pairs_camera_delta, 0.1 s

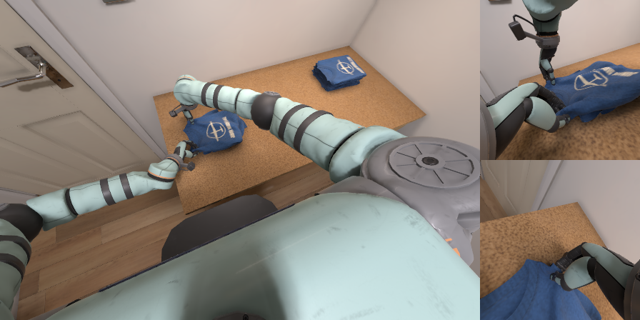R -212 -169 709, 14 62 77, -57 -59 57, 0, tips 14 35 103, 19 47 105, 7 46 105. L -179 -40 655, 46 4 89, 33 92 -21, 7, tips 13 -32 103, 17 -49 104, 4 -54 104. Base. Camera 1397, 3 -42 -91

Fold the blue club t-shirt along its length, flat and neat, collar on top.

R: position x=+0 y=+0 z=+0 thumb thumb_x=+3 thumb_y=+31 thumb_z=-19 index index_x=-3 index_y=-23 index_z=-13 middle middle_x=-3 middle_y=-12 middle_z=-6 | L: position x=+1 y=+2 z=+2 rotation rx=-0.4 ry=+0.3 rz=+0.0 grip=+3 thumb thumb_x=+0 thumb_y=+4 thumb_z=+1 index index_x=+0 index_y=-2 index_z=+1 middle middle_x=+0 middle_y=+1 middle_z=+1 | base forward=+0 left=+0 turn_left=+0.0
